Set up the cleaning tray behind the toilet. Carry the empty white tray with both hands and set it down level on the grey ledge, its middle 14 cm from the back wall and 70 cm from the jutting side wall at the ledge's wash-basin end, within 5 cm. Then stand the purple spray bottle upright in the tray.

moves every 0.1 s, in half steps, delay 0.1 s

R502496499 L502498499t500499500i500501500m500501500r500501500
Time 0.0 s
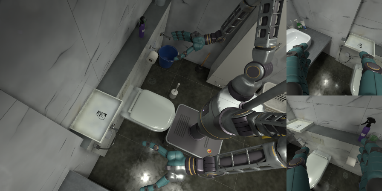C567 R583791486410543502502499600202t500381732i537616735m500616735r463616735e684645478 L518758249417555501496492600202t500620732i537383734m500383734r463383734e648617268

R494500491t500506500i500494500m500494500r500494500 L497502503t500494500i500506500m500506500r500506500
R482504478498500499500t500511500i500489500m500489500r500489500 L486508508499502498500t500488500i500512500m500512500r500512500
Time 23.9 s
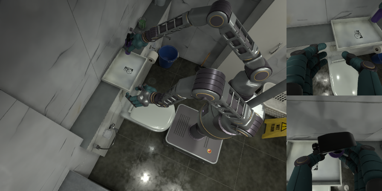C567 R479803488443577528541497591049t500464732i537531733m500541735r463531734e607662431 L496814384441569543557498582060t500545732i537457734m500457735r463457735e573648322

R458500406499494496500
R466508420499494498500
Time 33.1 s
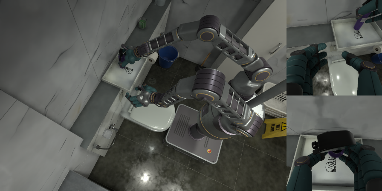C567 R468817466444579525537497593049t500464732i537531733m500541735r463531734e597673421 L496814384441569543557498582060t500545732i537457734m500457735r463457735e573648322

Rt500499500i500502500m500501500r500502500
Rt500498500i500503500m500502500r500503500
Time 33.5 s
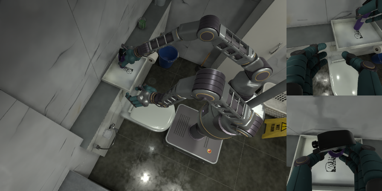C567 R468817466444579525537497593054t500461732i537533733m500543735r463533734e597673421 L496814384441569543557498582060t500545732i537457734m500457735r463457735e573648322

Rt500489499i500511501m500508499r500512500
Rt500491500i500511501m500505499
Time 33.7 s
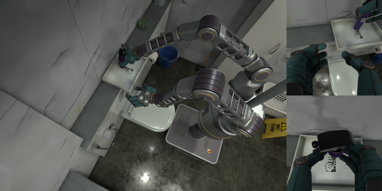C567 R468817466444579525537497593060t500458732i537537733m500546735r463538734e597673421 L496814384441569543557498582060t500545732i537457734m500457735r463457735e573648322

Rm500501500r500506501
R506496498t500496501i500505501r500504501
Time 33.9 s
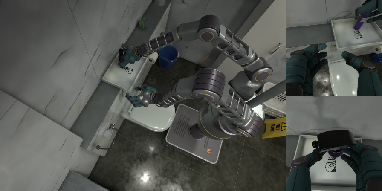C567 R468817466444579525537497593070t500452731i537544734m500550734r463545734e597673421 L496814384441569543557498582060t500545732i537457734m500457735r463457735e573648322

R515490494499500498500t500492500i500509500m500505500r500509500
R526480491t500487500i500513500m500511500r500513500
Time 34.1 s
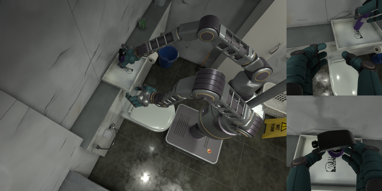C567 R468817466444579525537497593071t500450732i537547734m500549735r463547735e597672420 L496814384441569543557498582060t500545732i537457734m500457735r463457735e573648322

R534466487t500485500i500515500m500513500r500515500
R537456484r500510500
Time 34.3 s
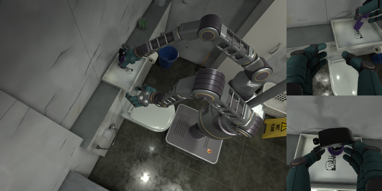C567 R471815465444579524537497593085t500443732i537555734m500556735r463555734e599668419 L496814384441569543557498582060t500545732i537457734m500457735r463457735e573648322

R537450484t500494500
R537446484
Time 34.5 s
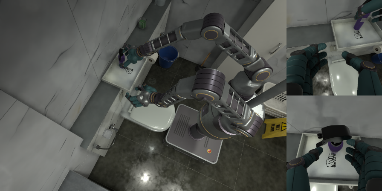C567 R475811463444579524536497593098t500436732i537562734m500562735r463562735e602663416 L496814384441569543557498582060t500545732i537457734m500457735r463457735e573648322

R543442484
R551432480
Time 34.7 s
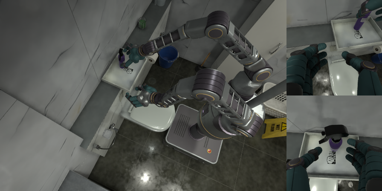C567 R478806462443579524536497593099t500435732i537563734m500562735r463562734e606658415 L496814384441569543557498582060t500545732i537457734m500457735r463457735e573648322

R556422478
R558420476
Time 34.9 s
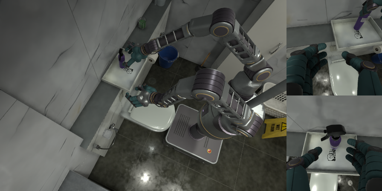C567 R483799460443579524536497593099t500435732i537563734m500562735r463562734e611650413 L496814384441569543557498582060t500545732i537457734m500457735r463457735e573648322

R554428477
R547440481e545458498
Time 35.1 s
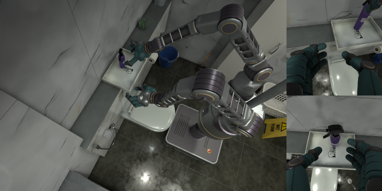C567 R487793458443579524536497593099t500435732i537563734m500562735r463563734e615647412 L496814384441569543557498582060t500545732i537457734m500457735r463457735e573648322

R534454487e534472501
R525468491e521484509
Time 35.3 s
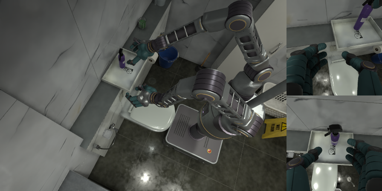C567 R493785455443579524536497593099t500435732i537563734m500562735r463563734e622640409 L496814384441569543557498582060t500545732i537457734m500457735r463457735e573648322

Re508494514
R506494500
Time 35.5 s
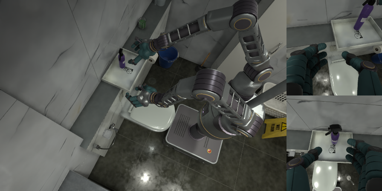C567 R495783454444579525536497593099t500435732i537563734m500562735r463563734e624638410 L496814384441569543557498582060t500545732i537457734m500457735r463457735e573648322

hold
hold
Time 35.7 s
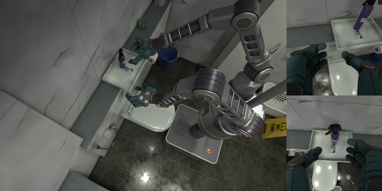C567 R495783454444579525536497593099t500435732i537563734m500562735r463563734e624638410 L496814384441569543557498582060t500545732i537457734m500457735r463457735e573648322

hold
hold
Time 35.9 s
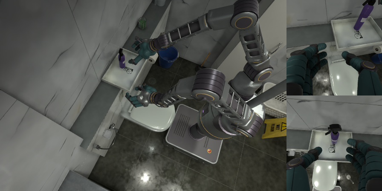C567 R495783455444579525536497593099t500435732i537563734m500562735r463563734e624638411 L496814384441569543557498582060t500545732i537457734m500457735r463457735e573648322

hold
R505496503
hold
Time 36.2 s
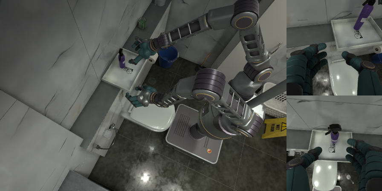C567 R495783455444579525537497593099t500435732i537563734m500562735r463563734e624638411 L496814384441569543557498582060t500545732i537457734m500457735r463457735e573648322

hold
R504496499
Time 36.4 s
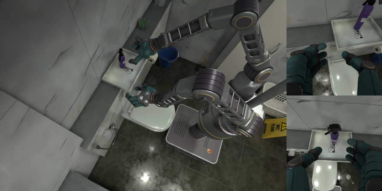C567 R495783455444579524536497593099t500435732i537563734m500562735r463563734e624638411 L496814384441569543557498582060t500545732i537457734m500457735r463457735e573648322

hold
hold
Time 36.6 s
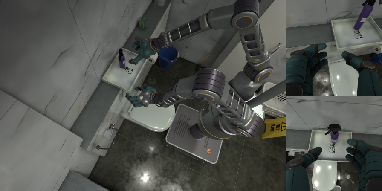C567 R495783455444579524536497593099t500435732i537563734m500562735r463563734e624638411 L496814384441569543557498582060t500545732i537457734m500457735r463457735e573648322

hold
hold
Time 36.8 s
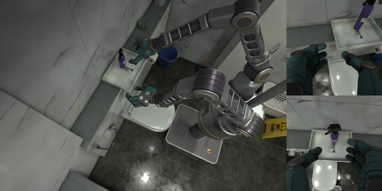C567 R495783455444579524536497593099t500435732i537563734m500562735r463563734e624638411 L496814384441569543557498582060t500545732i537457734m500457735r463457735e573648322

hold
hold
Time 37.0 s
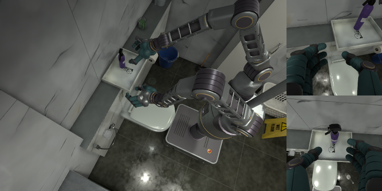C567 R495783455444579524536497593099t500435732i537563734m500562735r463563734e624638411 L496814384441569543557498582060t500545732i537457734m500457735r463457735e573648322

hold
